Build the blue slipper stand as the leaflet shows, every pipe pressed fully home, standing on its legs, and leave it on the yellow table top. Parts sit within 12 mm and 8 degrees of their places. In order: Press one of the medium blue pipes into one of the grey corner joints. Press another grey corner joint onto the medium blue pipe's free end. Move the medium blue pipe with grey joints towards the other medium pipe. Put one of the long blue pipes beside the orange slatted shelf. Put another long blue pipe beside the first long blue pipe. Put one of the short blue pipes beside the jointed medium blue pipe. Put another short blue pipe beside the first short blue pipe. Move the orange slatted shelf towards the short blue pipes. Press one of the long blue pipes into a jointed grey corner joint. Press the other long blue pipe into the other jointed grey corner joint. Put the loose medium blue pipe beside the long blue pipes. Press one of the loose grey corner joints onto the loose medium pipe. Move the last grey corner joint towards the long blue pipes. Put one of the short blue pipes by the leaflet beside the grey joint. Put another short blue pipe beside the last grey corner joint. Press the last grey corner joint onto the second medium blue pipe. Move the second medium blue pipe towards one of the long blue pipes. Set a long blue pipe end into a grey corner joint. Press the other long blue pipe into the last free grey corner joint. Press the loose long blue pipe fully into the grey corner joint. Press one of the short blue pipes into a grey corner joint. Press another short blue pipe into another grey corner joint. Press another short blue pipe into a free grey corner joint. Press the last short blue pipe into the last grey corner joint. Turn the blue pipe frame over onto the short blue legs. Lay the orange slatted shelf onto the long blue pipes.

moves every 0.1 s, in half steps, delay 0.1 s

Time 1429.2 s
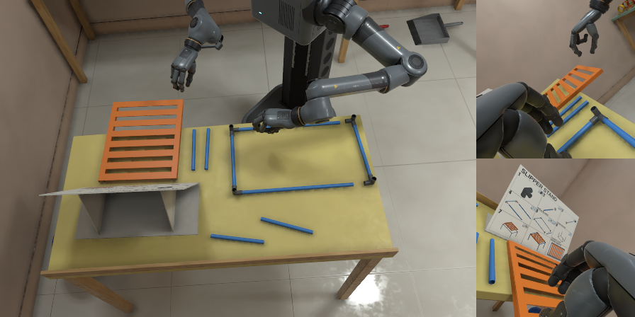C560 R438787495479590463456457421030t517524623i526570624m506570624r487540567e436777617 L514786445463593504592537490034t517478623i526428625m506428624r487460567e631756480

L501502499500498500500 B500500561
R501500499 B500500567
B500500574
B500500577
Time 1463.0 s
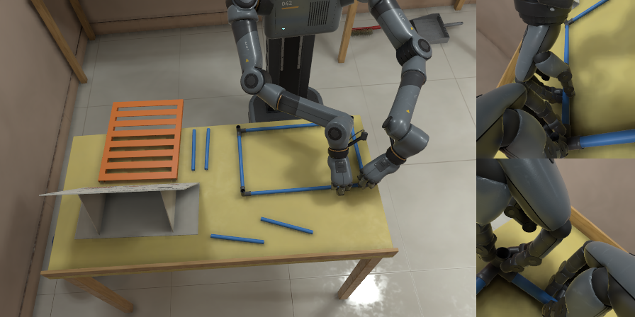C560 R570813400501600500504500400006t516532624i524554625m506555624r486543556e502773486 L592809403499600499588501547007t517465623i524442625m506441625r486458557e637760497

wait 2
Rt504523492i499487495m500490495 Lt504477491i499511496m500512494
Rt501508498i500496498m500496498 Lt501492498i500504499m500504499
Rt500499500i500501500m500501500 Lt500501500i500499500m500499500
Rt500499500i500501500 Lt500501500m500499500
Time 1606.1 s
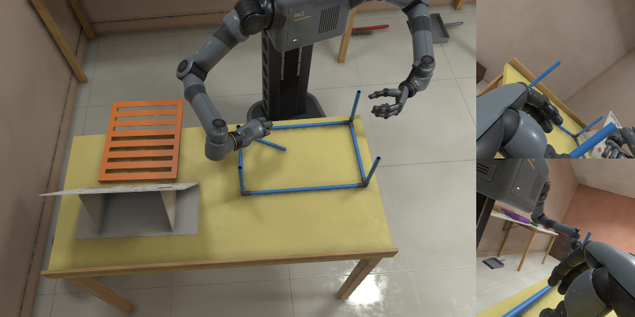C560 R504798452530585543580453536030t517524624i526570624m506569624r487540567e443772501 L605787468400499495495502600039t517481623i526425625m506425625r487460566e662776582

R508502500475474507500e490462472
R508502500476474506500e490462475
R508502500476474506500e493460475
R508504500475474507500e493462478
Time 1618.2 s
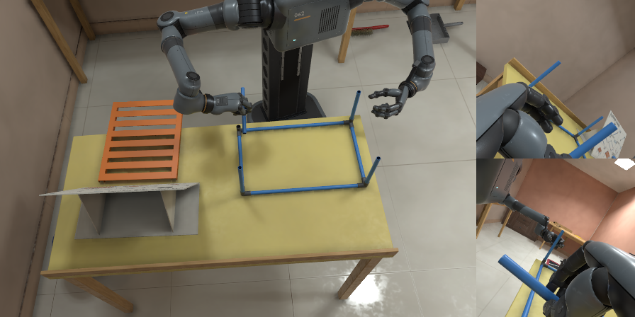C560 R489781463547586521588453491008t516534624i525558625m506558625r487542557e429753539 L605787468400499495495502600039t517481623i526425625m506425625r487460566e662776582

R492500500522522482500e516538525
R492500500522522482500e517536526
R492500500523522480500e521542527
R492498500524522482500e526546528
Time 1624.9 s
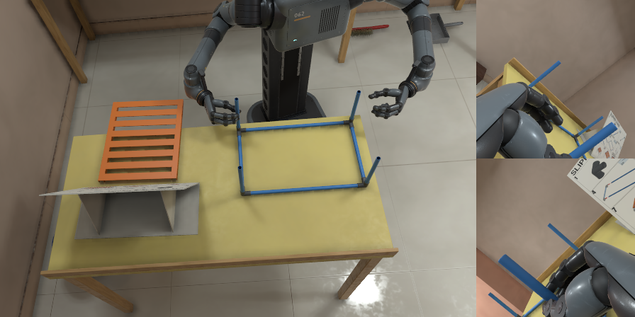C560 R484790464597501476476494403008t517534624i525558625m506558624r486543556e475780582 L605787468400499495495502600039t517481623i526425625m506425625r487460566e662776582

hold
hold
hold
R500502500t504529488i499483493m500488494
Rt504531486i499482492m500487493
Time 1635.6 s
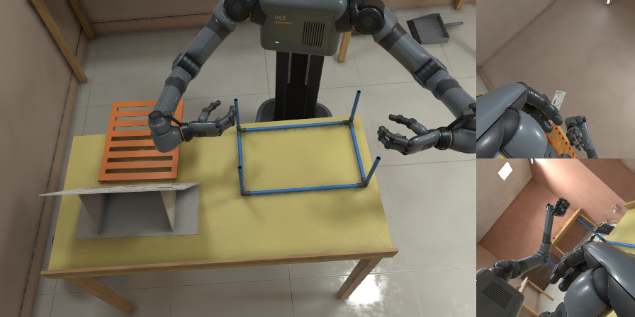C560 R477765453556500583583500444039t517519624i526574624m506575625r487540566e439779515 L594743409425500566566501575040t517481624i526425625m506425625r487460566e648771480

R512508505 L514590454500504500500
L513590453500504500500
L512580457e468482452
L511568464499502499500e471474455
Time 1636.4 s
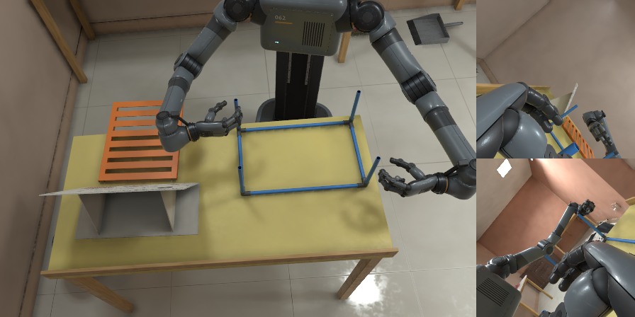C560 R480767454555500583583500445039t517519624i526574624m506575625r487540566e439780516 L599772393427499569569501573040t517481624i526425625m506425625r487460566e636767465

R501500501
L500500500
hold
Re480478501
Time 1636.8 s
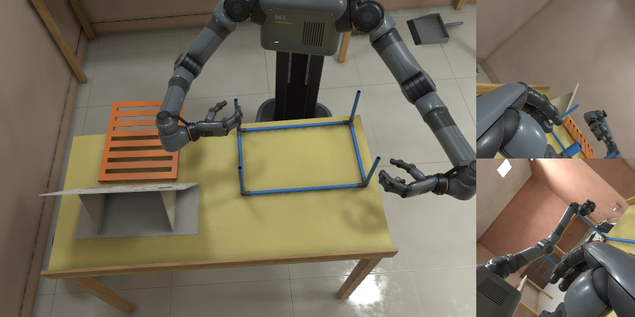C560 R480767454555500583583500445039t517519624i526574624m506575625r487540566e439780516 L599772393427500569569500573040t517481624i526425625m506425625r487460566e636767465

Re465458503
Re462450501
R501500499500500500500e467452498
Re470450497
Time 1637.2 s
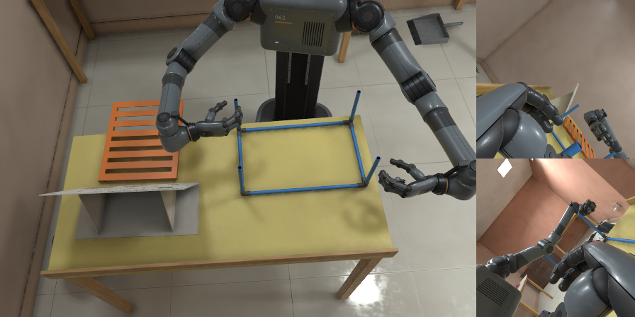C560 R480767454555500583583500445039t517519624i526574624m506575625r487540566e432770516 L599772393427500569569500573040t517481624i526425625m506425625r487460566e636767465

Re479460497
hold
hold
hold
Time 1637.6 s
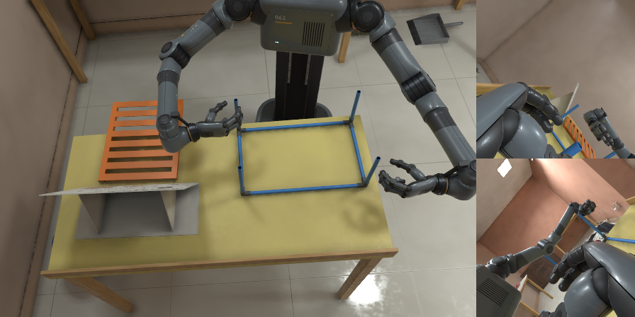C560 R480767454555500583583500445039t517519624i526574624m506575625r487540566e429765515 L599772393427500569569500573040t517481624i526425625m506425625r487460566e636767465

hold
R500510500e500510500 L500510500e500510500
R500524500e500526500 L500526500e500524500
R500540500e500538500 L500540500e499538499
R500550500e501544501 L500550500e497542497
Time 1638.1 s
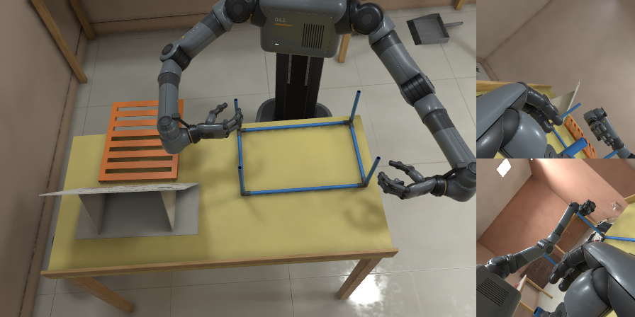C560 R480772454555500583583500445039t517519624i526574624m506575625r487540566e429770516 L599777393427500569569500573040t517481624i526425625m506425625r487460566e636771465

R500550500e503544500 L500550500e497540497
R500542500e500540500 L500540500e499538499
R500538503e500538500 L500538500e500540500
R499536501e500540500 L499538501e500540500
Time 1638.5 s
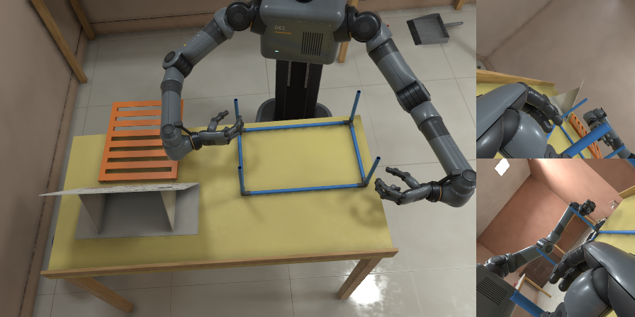C560 R480782454555500583583500445039t517519624i526574624m506575625r487540566e429779516 L599787393427500569569501573040t517481624i526425625m506425625r487460566e635780465

R500536500e500538500 L499536501e500538500
R500536500e499536499 L500534500e500536500
R500526500e497532500 L500526500e504536501
Re497520500 Le504522501
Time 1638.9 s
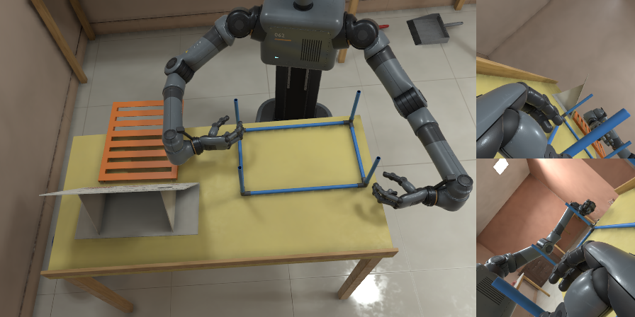C560 R480790454555500583583500445039t517519624i526574624m506575625r487540566e429787516 L599794393427500569569500573040t517481624i526425625m506425625r487460566e636788465

hold
hold
hold
L500502500
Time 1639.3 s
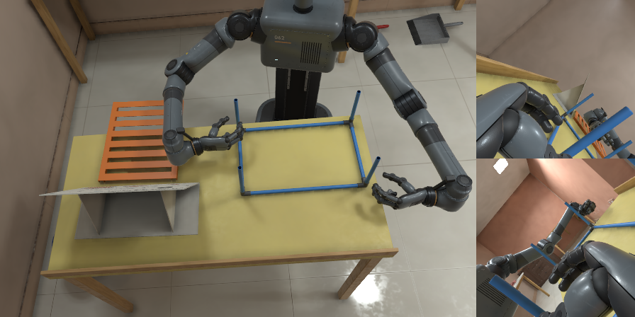C560 R480789454555500583583500445039t517519624i526574624m506575625r487540566e429788516 L599794393427500569569500573040t517481624i526425625m506425625r487460566e636789465

R501502501t500502500i500498500m500497500 Lt500497500i500502500m500503500
R502502507t500505499i500499500m500498499 L499500504t500495499i500504499m500502499
R502504510t500510499i500497500m500496499r500500498 L495500509t500498500i500502500m500502500
R502506515t500502500i500500501m500499500r500500501 L491498513
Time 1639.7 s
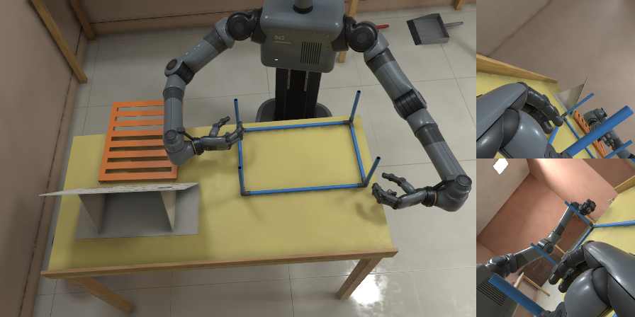C560 R480790455555500583583500445033t517524623i526573624m506572624r487540566e429788517 L599794394427500569569500573034t517478623i526428625m506427624r487460566e637790466

R504508520t500505500i500498500m500497500r500500499 L490498515501500499500
R505508521t500495501i500499500m500501501r500500501 L488500516
R505508521i500499500 L490500518
R504508517501500501500i500501500 L494500513
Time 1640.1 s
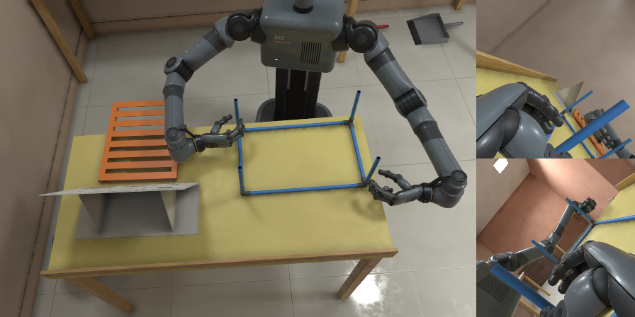C560 R481792459555500583583500445032t517523624i526572625m506572625r487540566e427788521 L596794398427500569569500573035t517479623i526428625m506427625r487460566e639793471

R503504511t500498500 L495498509500502500500
R500502506
hold
hold
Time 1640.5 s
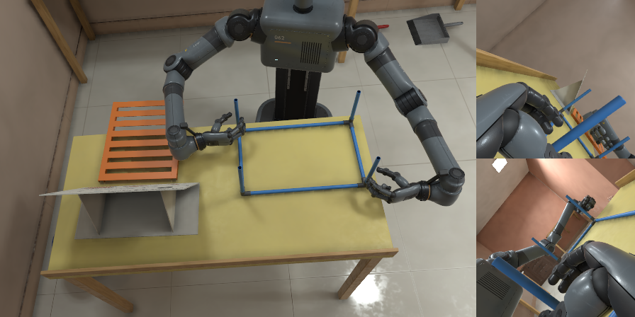C560 R481792461555500583583501445035t517521624i526573625m506572625r487540566e427788522 L596794399428500569569499572035t517479623i526428625m506427625r487460566e640794472

Rt500501500m500499500 L499500501i500502500m500501500
R503502503i500498500 L497500503t500499500m500502500
R504504504t500509499i500497500m500496499 L496500504t501493499i500505499m500504499
R506508505t500503500i500498500m500497500 L493500505t500498500i500503500m500502500
R507510507t500504499i500498500m500498499 L492500506t500497500i500503500m500502500
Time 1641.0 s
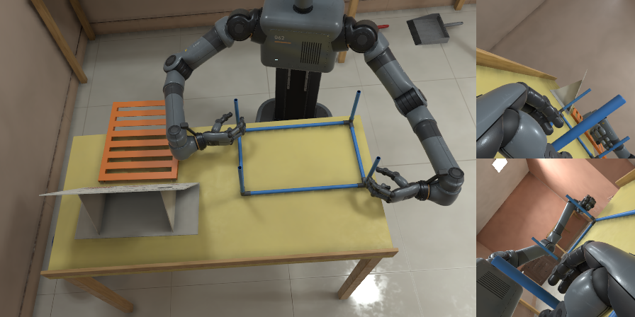C560 R482793462555500583583501445028t517525623i526570625m506570624r487540566e427789523 L595794399428500569569500572028t517476623i526431625m506430624r487460566e640795472

R505508507t501511497i499494499m500494498r500500498 L492500506t501489497i499507498m500506498r500500498
R503504505t500501500i500499500m500499500r500500501 L495500503t500499500i500501500m500501500r500500501
R503502503t500506499i500497499m500497499r500500499 L496500502i500498501r500500501
Rt499493501i500501500m500502501r500500501 Li500496501
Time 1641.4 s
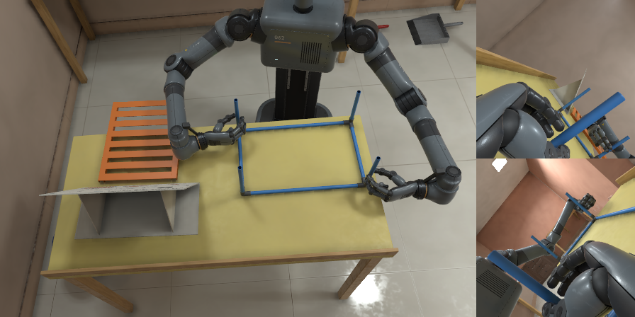C560 R483794463555500583583501445019t517531622i525567624m506566624r487540566e427789524 L593794400428500569569500572020t518471622i525435624m506433624r487460566e640795473

Rt500495501 L500500500
Rt500498501i500500501m500500501 Lt500499500i500505499m500502500
Rt500503501i500497501m500496501 Lt500495500m500504500
Lt500496500i500505500m500505500
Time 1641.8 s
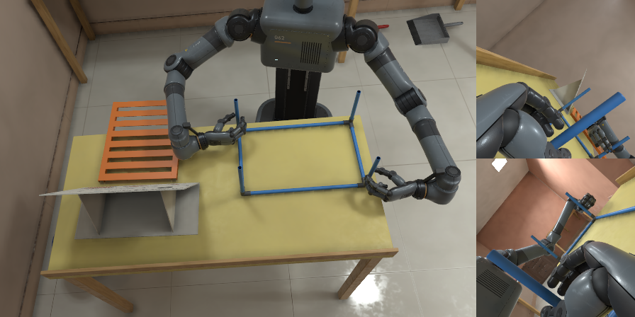C560 R483795463555500583583501445023t517528623i525567625m506567624r487540566e427789524 L593794400428500569569499572023t517474623i525435624m506433624r487460567e640795473

Rt500505500i499495500m500495500 Lt500496500i500504500m500505500
Rt500505500i499494500m500494500 Lt500497500i500504500m500505500
Rt500505500i499494500m500494500 Lt500497500i500505500m500505500
Rt500502500i499494500m500494500 Lt500497500i500504500m500505500
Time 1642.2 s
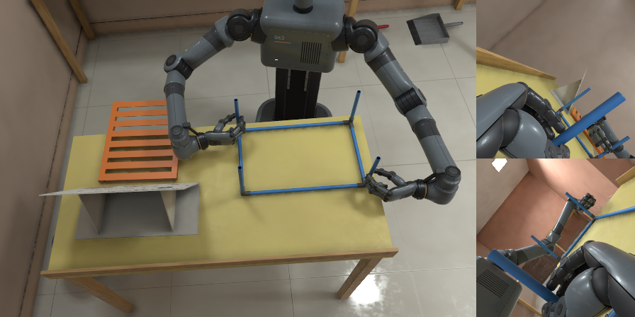C560 R483795463555500583583501445012t517533624i525561625m506560625r487540566e427789524 L593794400428500569569500572013t517469623i525440624m506439624r487460567e640795473

Ri500498499m500498499 Lt500501500i500499500m500505500
Rt501514496i500494498m500494497r500500499 Lt500496499i500503499m500502499
Rt503526490i499489495m500490494r500500497 Lt501484495i499508497m500506496r500500498
Rt504532485i499485494m500486492 Lt503472489i499514495m500511494r500500497
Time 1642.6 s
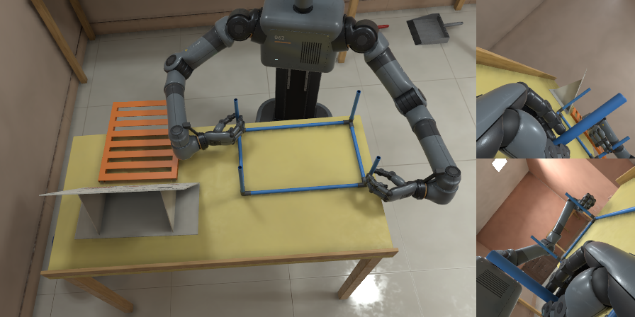C560 R483795463555500583583501445009t517533624i525559625m506558625r487540566e427789524 L593794400428500569569500572010t517469623i524442624m506442625r487460567e640795473

Rt504531486r500500497 Lt504470487i499514494m500513493
Ri499484493m500485492r500500497 Li499515494r500500497
Rr500500497 Lt504472488m500513493r500500497
Ri499484494r500500497 Lr500500497
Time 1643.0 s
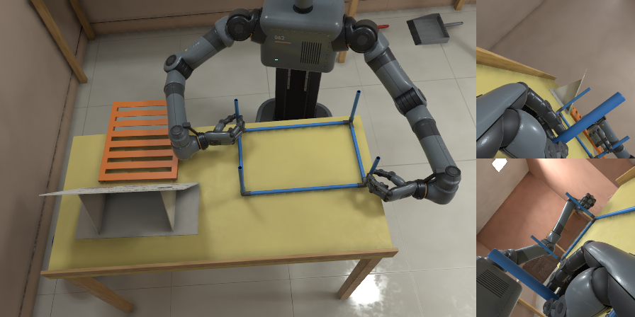C560 R483794463555500583583501445007t516535623i525558625m506558624r487540562e427789524 L593794400428500569569500572007t517466623i524442624m506442624r487460563e640795473

Lr500500497
Rm500485493r500501497
R500498500 L500496500r500499497
R500482500 L500482500
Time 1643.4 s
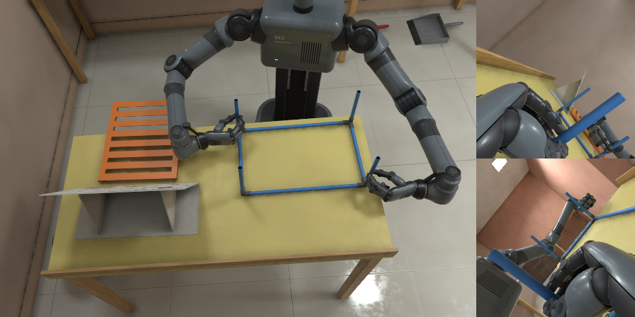C560 R483794463555500583583501445007t516535623i525558625m506558625r487541558e427789524 L593794400428500569569500572007t517466623i524443624m506442624r487460560e640795473

R499464501r500501499 L500462500
R499452501493500499500 L497436497492500500500r500499498
R497452500484502499500e489478501 L493414493484502499500
R497464500474502499500 L488402492474504499500
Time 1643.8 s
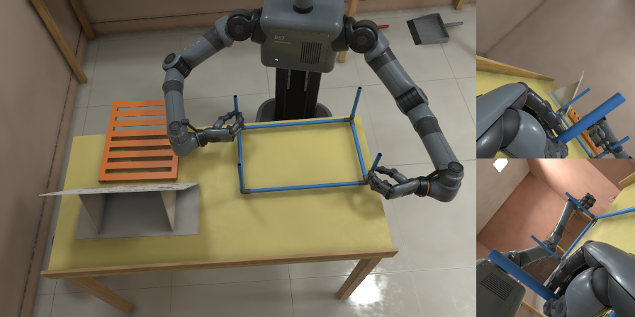C560 R483787463556503583583498444007t516535623i525558625m506558625r487542557e425786524 L593784400428503569570502572007t517466623i524443624m506442624r487458557e641792472

R497476497466504499500 L487398491466504499500
R497484495462506498500 L485400492462504501500
R498488493463506499500 L486404495462504501500e493456469
R498492490462504501500 L486408501462504501500
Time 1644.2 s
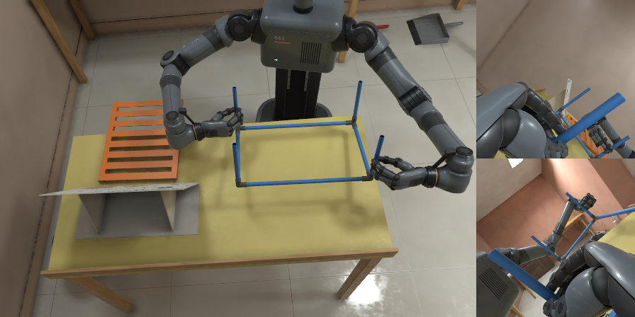C560 R482783462559523578581483444007t516535623i525558625m506558625r487542557e425785525 L590763398431521569572519567007t517466623i524443624m506442624r487458556e640784465

R497494489462504501500 L486412504462506501500
R496496486462506501500 L486418506463506502500
R495496482462506501500 L485422508463504502500
R496498480463506502500 L487428512463504502500
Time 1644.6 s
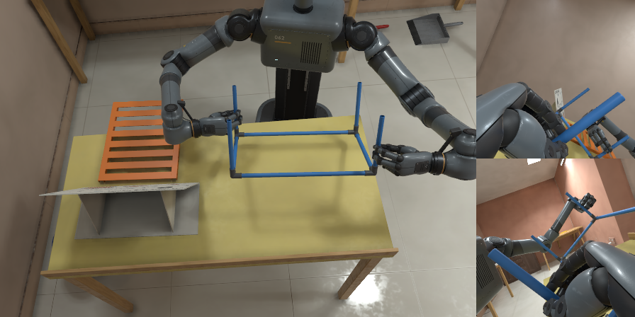C560 R482782458561544566579468448007t516535623i525558625m506558625r487542557e425786524 L587745399433539563574537556007t517466623i524442624m506442624r487458556e637776460

R496498480463506502500e500500497 L488432516462506504500
R496500478462504504500e500498497 L488436519462506504500
R494498476465504503500 L491444519466504502500
R498498485477504501500 L495466512477502501500
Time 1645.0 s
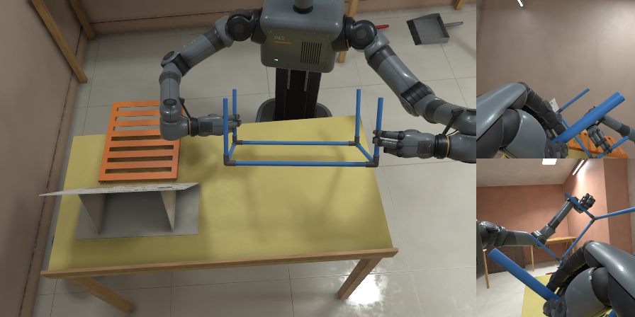C560 R481783453562561549578456456007t516535623i525558625m506558625r487542557e425786523 L584732402435554553575552540007t517466623i524442624m506442624r487458556e635770457

R500500494
L500500500
hold
hold
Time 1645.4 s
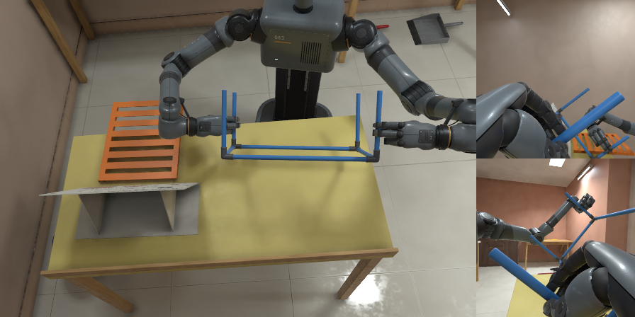C560 R481783451563564544578453458007t516535623i525558625m506558625r487542557e426786523 L584729402435557549575555536007t517466623i524442624m506442624r487458556e635769456

hold
Lt505473488i499516493m500513494r500499500
hold
Rt506530486i499484493r500501499
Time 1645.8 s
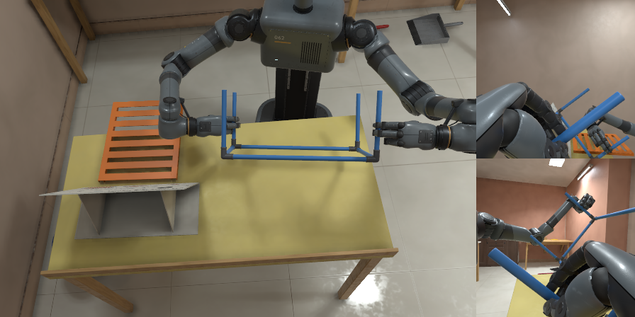C560 R481783451563564544578453458007t516535623i525558625m506558625r487542557e426786523 L584729402435557549575555536007t517466623i524443624m506443624r486457556e635769456

hold
hold
hold
hold
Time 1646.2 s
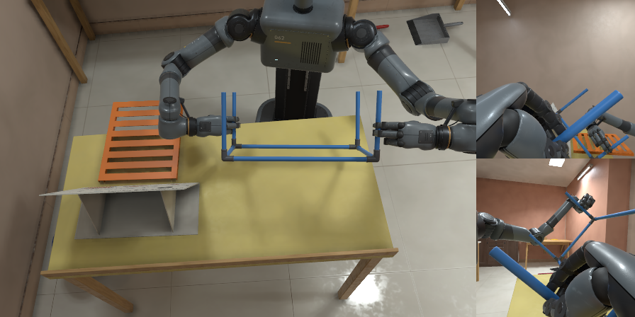C560 R481783451563564544578453458007t517535623i525558625m506558625r486543556e426786523 L584729402435557549575555536007t517466623i524442624m506443624r486457556e635769456

R497500489485502502500 L498480511483502501500
R494500476468504503500 L496460523468504503500
R494500471461506505500 L493456529462506504500
R494500471461506505500 L495462530462506504500
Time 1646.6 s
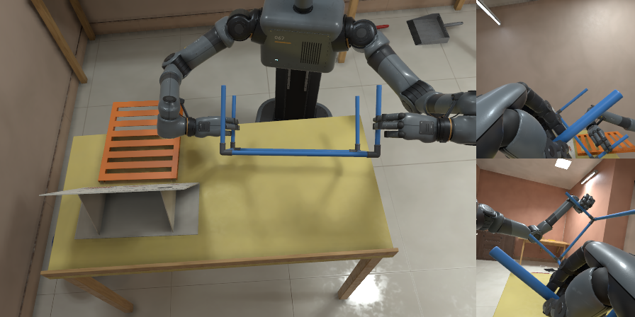C560 R480784446562573530578448465007t517535623i525558625m506558625r486543556e426787522 L583723406435565540575562523006t518466623i524442624m506443624r486457556e634767456

R494500468463506505500 L497470530463506505500e506494503
R494500468463506505500 L497474530462504506500
R495500466462506506500 L500480533462504506500
R494500468462506506500e503504497 L502486534462506506500
